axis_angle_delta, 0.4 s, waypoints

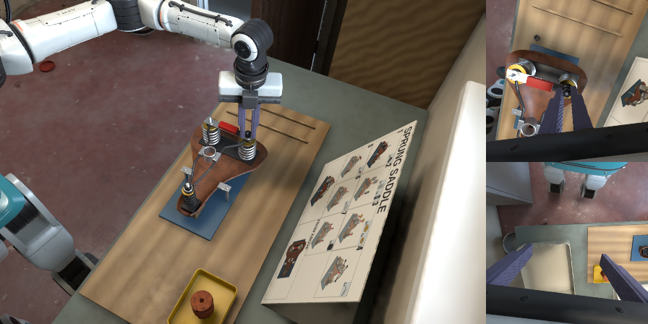R 342 -7 389, 0 0 -100, 0 100 0, 128. L 405 586 166, 0 0 -100, 81 59 0, 14. Base. Camera 746 100 870, -34 47 -81, 79 61 2

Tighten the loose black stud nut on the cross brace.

right position: 0.0 0.0 0.0
left position: -0.1 0.1 0.0; rotation: 0.01 0.00 -1.00 53.7; gripper: 0.0
base: 0.0 0.0 0.0
